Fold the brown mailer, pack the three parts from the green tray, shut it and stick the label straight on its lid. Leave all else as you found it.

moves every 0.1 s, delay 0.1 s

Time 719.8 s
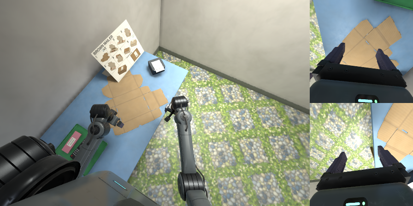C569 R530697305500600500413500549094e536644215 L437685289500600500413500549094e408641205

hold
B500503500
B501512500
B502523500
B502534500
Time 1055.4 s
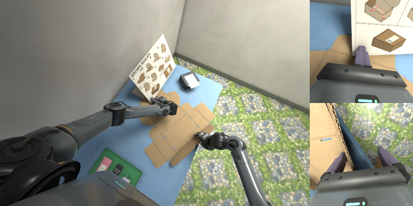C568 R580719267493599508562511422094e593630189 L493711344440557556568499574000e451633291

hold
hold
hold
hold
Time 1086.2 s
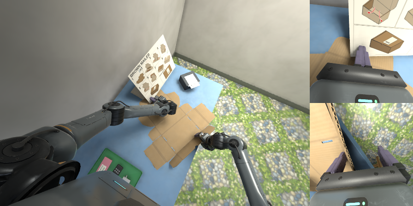C568 R580719266494600507562509422094e593630190 L491711345439556556567499574000e450633292

hold
hold
hold
hold
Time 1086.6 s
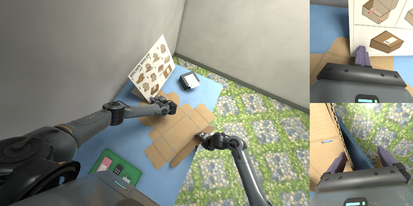C568 R580719266494600507562509422094e593630190 L491711345439556556567499574000e450633292

hold
hold
hold
hold
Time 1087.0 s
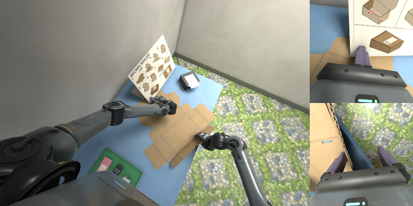C568 R580719266494600507562510422094e593630189 L491711345439556556567499574000e450633292

hold
hold
hold
hold
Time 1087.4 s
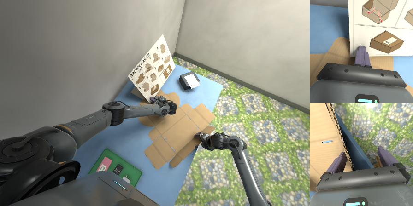C568 R580719266494600507562510422094e593630189 L491711345439556556567499574000e450633292

hold
hold
hold
hold
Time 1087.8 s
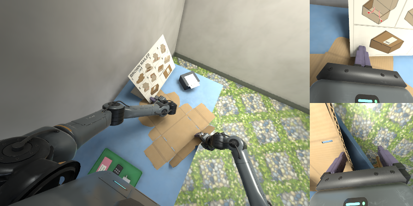C568 R580719266494600507562509422094e593630190 L491711345439556556567499574000e450633292

hold
L475509514
R512517480
hold
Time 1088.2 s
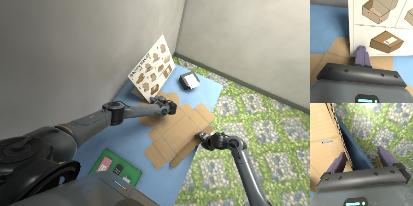C568 R580719266494600507562509422094e593630190 L491711345439556556567499574000e449633292

hold
L475510515
hold
hold
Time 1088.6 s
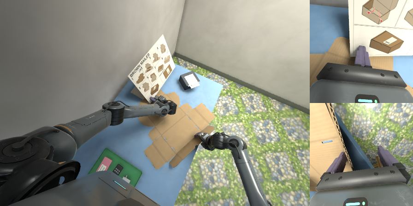C568 R580719266494600507562509422094e593630190 L491711345439556556567500574000e449633292

hold
L474510515
R513517480
hold
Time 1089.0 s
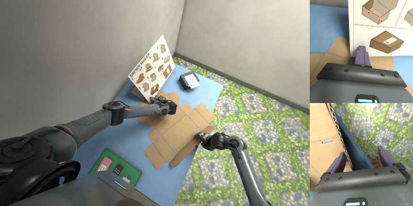C568 R580719266494600507562510422094e593630190 L491711345439556556567499574000e450633292

hold
hold
hold
hold
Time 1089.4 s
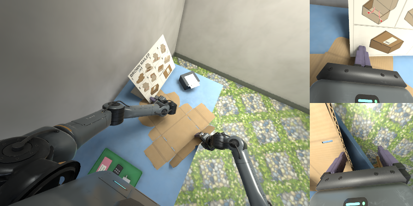C568 R580719266494600507562510422094e593630190 L491711345439556556567499574000e450633292

hold
hold
hold
hold
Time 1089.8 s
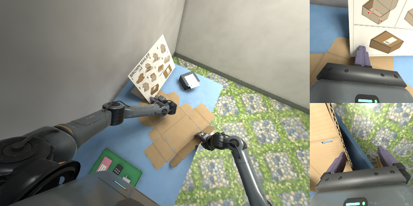C568 R580719266494600507562509422094e593630190 L491711345439556556567499574000e449633292

hold
L475510515
hold
R513517480
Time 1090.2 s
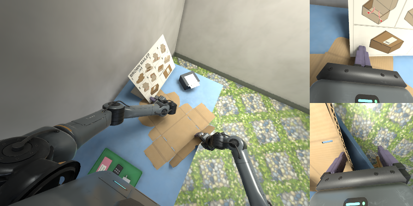C568 R580719266494600507562510422094e593630190 L491711345439556556567500574000e450633292

hold
hold
hold
hold
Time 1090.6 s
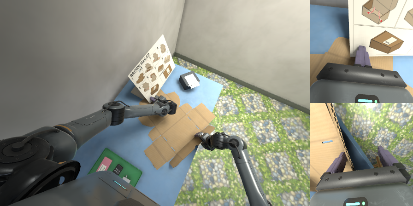C568 R580719266494600507562510422094e593630190 L491711345439556556567500574000e450633292

hold
L475510515
hold
R513517480
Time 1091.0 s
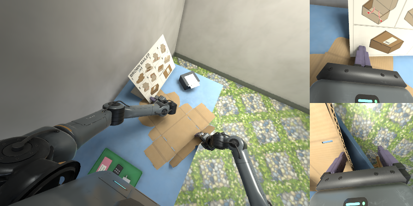C568 R580719266494600507562510422094e593630190 L491711345439556556567500574000e450633292

hold
hold
hold
hold
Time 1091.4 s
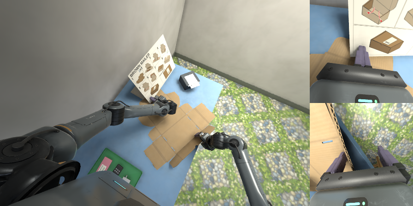C568 R580719266494600507562510422094e593630190 L491711345439556556567499574000e450633292

L475510515
hold
R513517480
hold
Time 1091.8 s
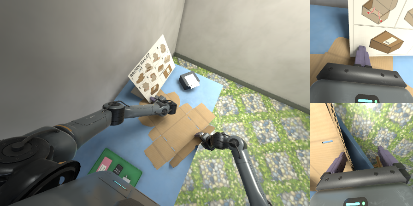C568 R580719266494600507562510422094e593630190 L491711345439556556567500574000e450633292

hold
hold
R513517480
hold
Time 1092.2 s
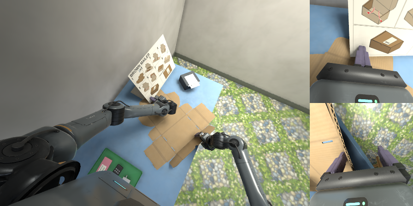C568 R580719266494600507562510422094e593630190 L491711345439556556567500574000e450633292

hold
hold
hold
hold
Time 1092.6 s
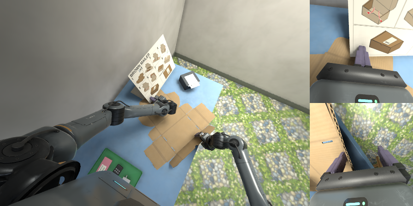C568 R580719266494600507562510422094e593630190 L491711345439556556567499574000e450633292

hold
L475510515
R513517480
hold
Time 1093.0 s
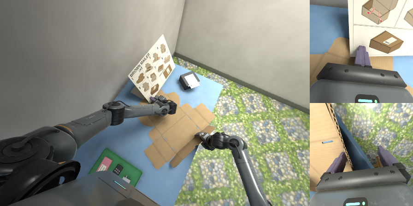C568 R580719266494600507562510422094e593630190 L491711345439556556567500574000e450633292

hold
L476510515
hold
hold
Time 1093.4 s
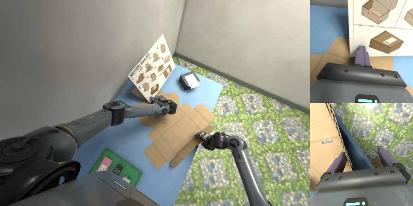C568 R580719266494600507562510422094e593630190 L491711345438556556567500574000e450633292

hold
hold
hold
hold
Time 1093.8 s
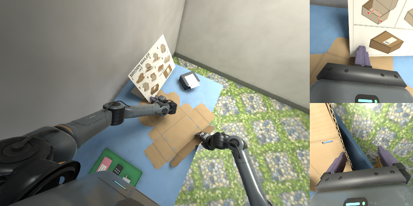C568 R580719266494600507562510422094e593630190 L491711345438556556567500574000e450633292

hold
R513517480
hold
hold
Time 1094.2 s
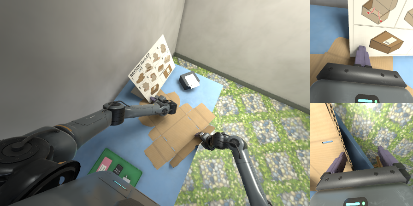C568 R580719266494600507562510422094e593630190 L491711345438556556567500574000e450633292

hold
hold
R514517480
hold
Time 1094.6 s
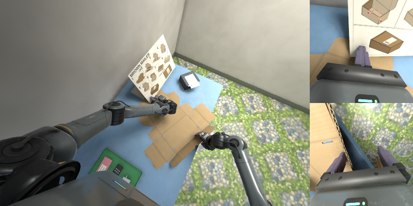C568 R580719266494600507562510422094e593630190 L491711345439556556567500574000e450633292

hold
hold
hold
hold
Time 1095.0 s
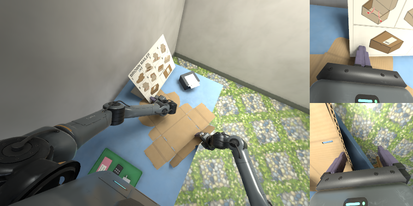C568 R580719266494600507562510422094e593630190 L491711345439556556567500574000e450633292

hold
hold
hold
hold
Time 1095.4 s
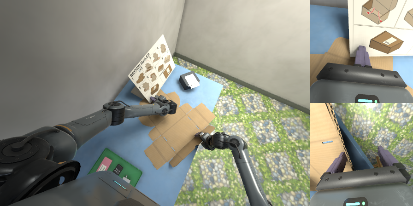C568 R581719266494600507562510422094e593630190 L491711346439556556567499574000e450633292

R513517480
hold
hold
hold
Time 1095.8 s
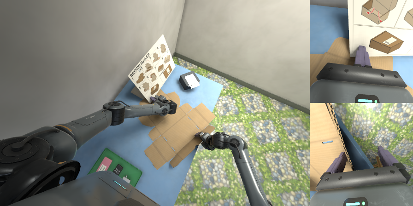C568 R581719266494600507562510422094e593630190 L491711346439556556567500574000e450633292

hold
L476510514
hold
hold
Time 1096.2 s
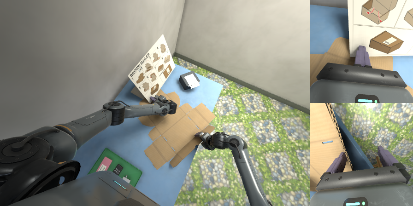C568 R581719266494600507562509422094e593630190 L491711346439556556567500574000e450633292

hold
hold
hold
hold
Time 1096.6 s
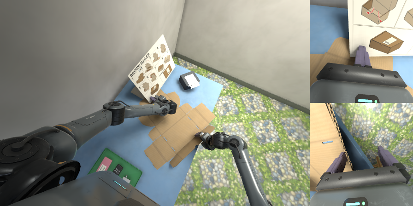C568 R581719266494600507562509422094e593630190 L491711346439556556567500574000e450633292

L476510514
hold
hold
R513517480
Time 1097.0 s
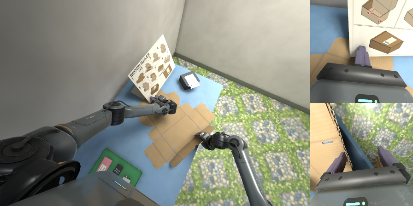C568 R581719266494600507562509422094e593630190 L491711346439556556567500574000e450633292

L475510514
hold
L475510515
hold
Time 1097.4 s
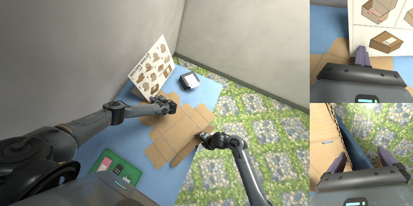C568 R581719267493600507562510422094e593630190 L491711346439556556567499574000e450633292

hold
hold
R514517480 L474510515
hold
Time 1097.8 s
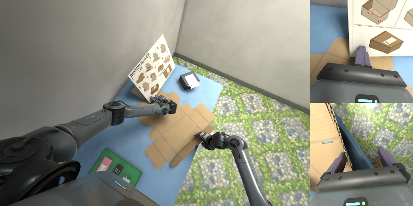C568 R581719267493600507562510422094e593630190 L491711346439556556567499574000e450633292

hold
hold
hold
hold
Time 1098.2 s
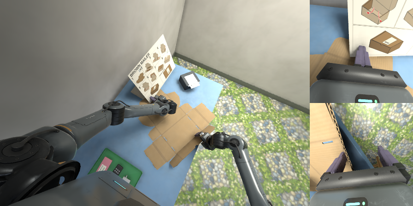C568 R581719267494600507562510422094e593630190 L491711346439556556567499574000e450633292

hold
L474510515
hold
hold
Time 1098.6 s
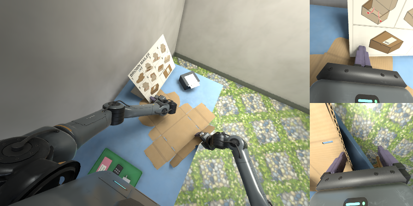C568 R581719267494600507562510422094e593630190 L491711346439556556567499574000e450633292

hold
hold
hold
L474510516
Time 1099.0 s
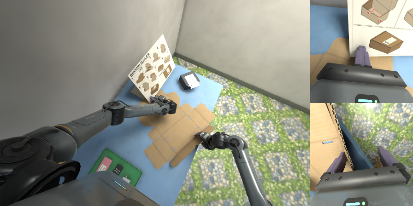C568 R581719267494600507562510422094e593630190 L491711346439556556567499574000e450633292

hold
hold
hold
hold
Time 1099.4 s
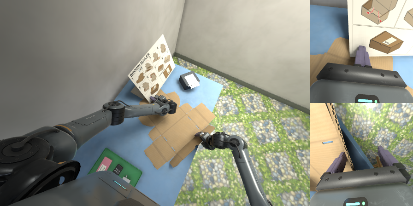C568 R581719267494600507562510422094e593630190 L491711346439556556567500574000e450633292

hold
hold
hold
hold
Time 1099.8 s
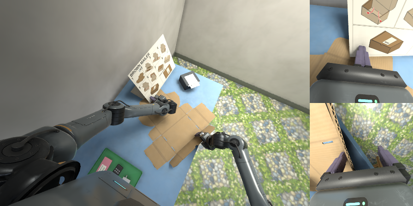C568 R581719267494600507562510422094e593630190 L491711346439556556567500574000e450633292

hold
hold
R514517479
hold
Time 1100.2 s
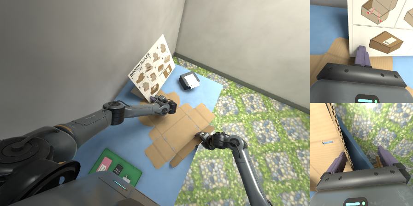C568 R581719267494600507562510422094e593630190 L491711346439556556567499574000e450633292

hold
hold
hold
R514517480
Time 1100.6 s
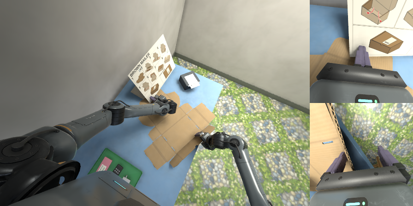C568 R581719267494600507562510422094e593629190 L491711346439556556567499574000e450633292

L474510516
hold
hold
hold
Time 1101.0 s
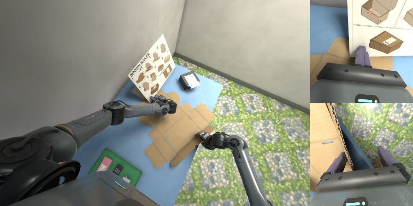C568 R581719267494600507562510422094e593630190 L491711346439556556567500574000e450633292

hold
hold
hold
L474511516
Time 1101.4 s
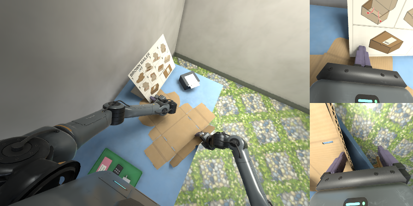C568 R581719267494600507562510422094e593629190 L491710346439556556567499574000e450633292

hold
hold
hold
R514517479
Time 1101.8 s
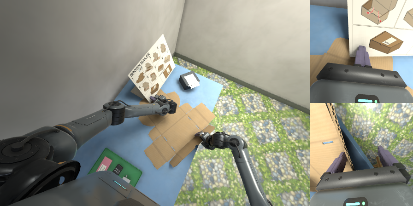C568 R581719267494600507562510422094e593630191 L491711346439556556567500574000e450633292

hold
hold
hold
hold
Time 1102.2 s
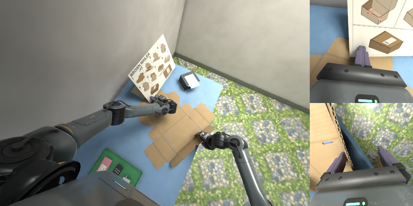C568 R581719267493599507562510422094e593629190 L491711346439556556567499574000e451633292

hold
hold
L474511516
hold
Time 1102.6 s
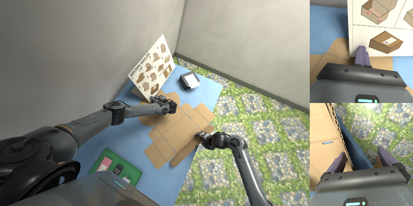C568 R581719267493600507562510422094e593629190 L491711346439556556567499574000e450633292

hold
hold
hold
hold
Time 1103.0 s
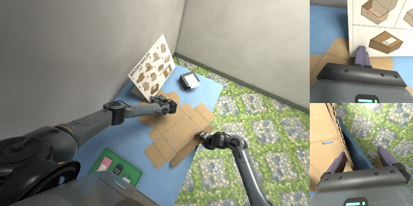C568 R581719267494600507562510422094e593629190 L491711346438556556567500574000e451633292

R514517479
hold
R514517479
hold
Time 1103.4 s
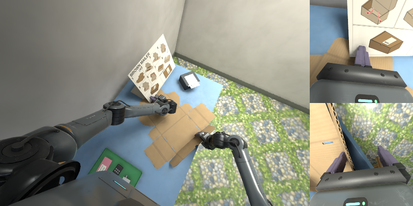C568 R581719267494600507562510422094e593630191 L491711346439556556567500574000e451633292

hold
L474511516
hold
R514517479
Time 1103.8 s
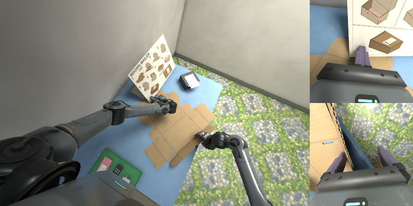C568 R581719267494600507562510422094e593629191 L491711347438556556567500574000e451633292

hold
hold
hold
hold
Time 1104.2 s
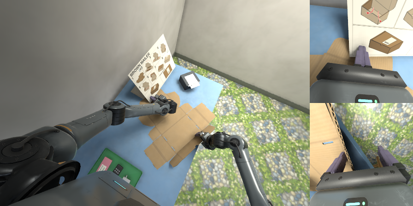C568 R581719267493599507562510422094e593629191 L491710347438556556567499574000e451633292

hold
hold
hold
hold
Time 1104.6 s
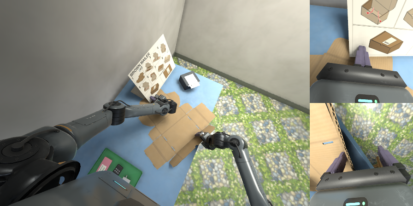C568 R581719267493600507562510422094e593629191 L491711347439556556567499574000e451633292

R514517479
hold
hold
hold
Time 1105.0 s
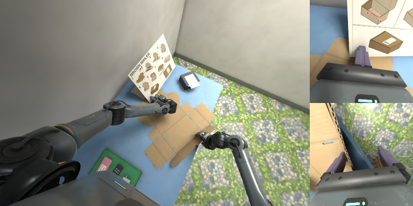C568 R581719267493600507562510422094e593629191 L491711347439556556567499574000e451633292

hold
hold
hold
hold
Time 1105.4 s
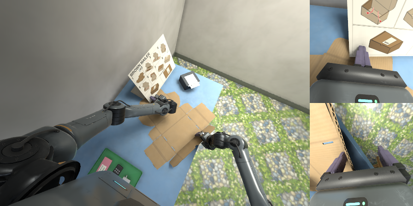C568 R581719267493599507562510422094e593629190 L491711347439556556567499574000e451633292

hold
R514517479
hold
hold
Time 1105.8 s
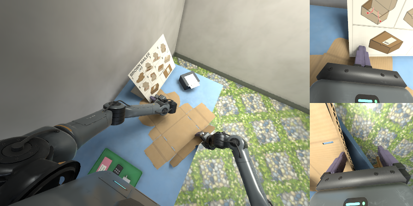C568 R581719267493600507562510422094e593629191 L491711347439556556567499574000e451633292

hold
hold
hold
hold
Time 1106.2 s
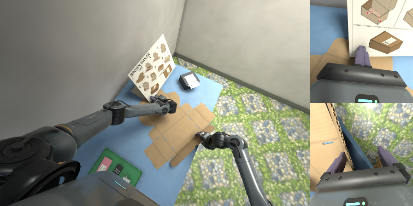C568 R581719267494600507562510422094e593629191 L491711347439556556567499574000e451633292

hold
hold
R514517479
L474510515
